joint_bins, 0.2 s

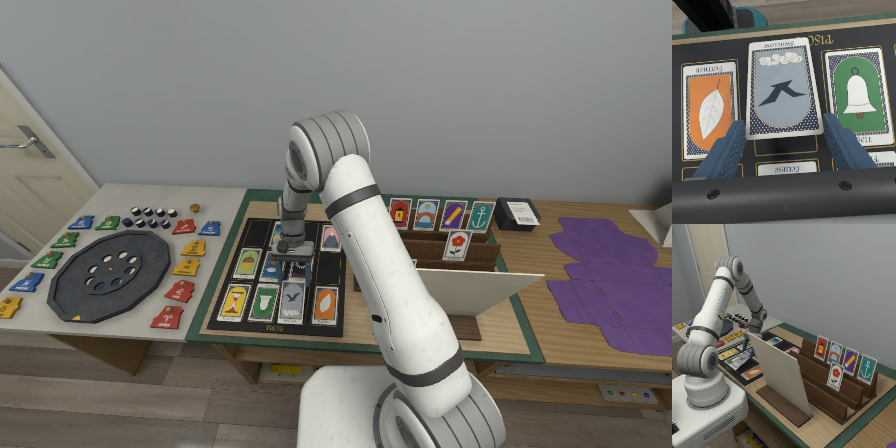R joints -29 48 101 19 58 19, 422 273 87, -50 3 -87, 6 100 0, 70. Torso joints 594. Base. Head 0 48. Camera 3 150 803, 67 0 -74, 0 -100 0

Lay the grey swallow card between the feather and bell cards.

130 133 123 128 129 127 159 128 128 128 128 128 128
